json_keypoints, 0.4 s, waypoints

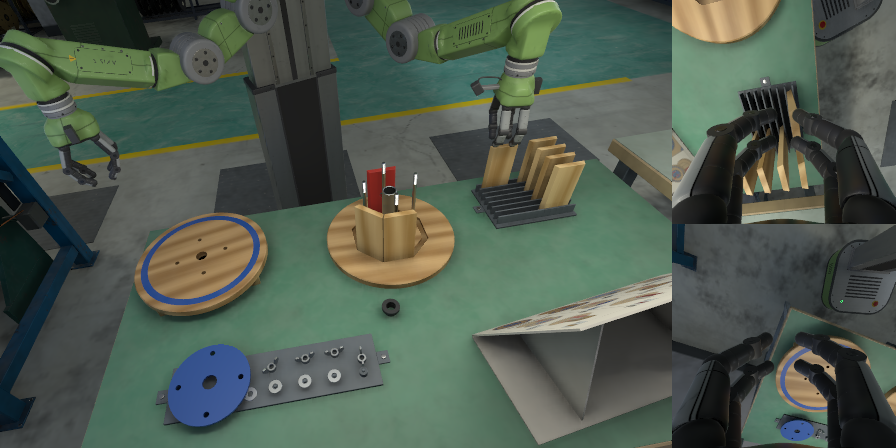R 175 -557 211, 0 0 -100, -10 99 0, 24, tips 19 -20 147, 18 20 146, -18 20 147, -18 -20 146. L 492 299 179, 0 -1 -100, -88 47 0, 16, tips 18 17 147, 18 -16 146, -18 -16 147, -18 17 147. Base. Camera 1041 -330 660, -68 25 -68, 42 90 -9
{"right": {"points": [175.2, -556.9, 331.5, 177.2, -578.8, 211.5, 172.8, -534.8, 211.5], "thumb": [18.8, -19.8, 147.0], "index": [18.4, 20.4, 146.2], "middle": [-18.4, 19.7, 146.9], "ring": [-18.4, -20.4, 146.1]}, "left": {"points": [492.3, 299.7, 298.6, 476.3, 307.6, 178.5, 508.3, 290.3, 178.6], "thumb": [18.4, 16.6, 146.5], "index": [18.4, -15.8, 146.2], "middle": [-18.4, -16.2, 146.9], "ring": [-18.4, 16.6, 146.7]}, "base": [0.0, 0.0, 0.000]}

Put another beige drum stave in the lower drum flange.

{"right": {"points": [175.3, -557.0, 331.4, 177.3, -578.8, 211.4, 172.9, -535.0, 211.4], "index": [18.4, 20.3, 146.2], "middle": [-18.4, 19.6, 147.0], "ring": [-18.4, -20.8, 146.1]}, "left": {"points": [486.4, 322.3, 295.6, 468.6, 327.3, 175.7, 503.3, 316.9, 175.5], "thumb": [18.4, 16.0, 145.8], "index": [18.4, -15.6, 146.1], "middle": [-18.4, -15.4, 146.1], "ring": [-18.4, 16.2, 146.1]}, "base": [-0.1, 0.3, 0.000]}
